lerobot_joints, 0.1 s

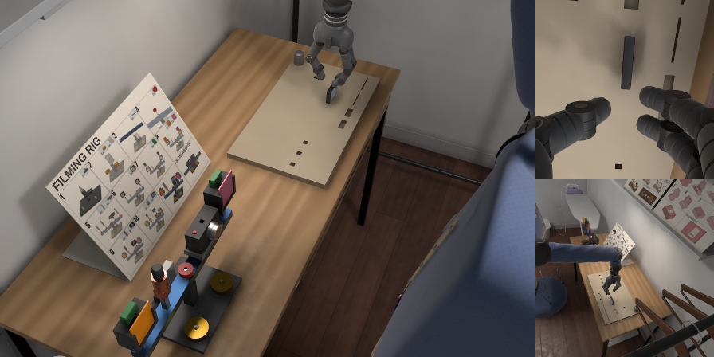R joints 114 60 -130 94 -71 11 -75, 744 -568 129, -1 1 -100, -96 -28 0, 25, tips 0 -25 176, 15 23 178, -15 23 178. Torso joints 714. Base. Camera 21 590 1156, 43 -52 -73, -77 -64 0
{"j1.pos": 114.0, "j2.pos": 60.3, "j3.pos": -129.5, "j4.pos": 94.0, "j5.pos": -70.8, "j6.pos": 10.9, "j7.pos": -74.6, "grip.pos": 17, "thumb_x.pos": 0.0, "thumb_y.pos": -24.9, "thumb_z.pos": 176.4, "index_x.pos": 15.2, "index_y.pos": 23.1, "index_z.pos": 178.3, "middle_x.pos": -15.2, "middle_y.pos": 23.1, "middle_z.pos": 178.0, "t1.pos": 714.5, "forward.pos": 0.0, "left.pos": 0.0, "turn_left.pos": 0.0}

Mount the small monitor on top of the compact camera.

{"j1.pos": 112.6, "j2.pos": 60.8, "j3.pos": -129.8, "j4.pos": 90.8, "j5.pos": -69.9, "j6.pos": 10.5, "j7.pos": -77.7, "grip.pos": 17, "thumb_x.pos": 0.0, "thumb_y.pos": -25.3, "thumb_z.pos": 177.1, "index_x.pos": 15.2, "index_y.pos": 23.5, "index_z.pos": 178.4, "middle_x.pos": -15.2, "middle_y.pos": 23.5, "middle_z.pos": 178.1, "t1.pos": 714.4, "forward.pos": -0.1, "left.pos": 0.1, "turn_left.pos": 0.0}
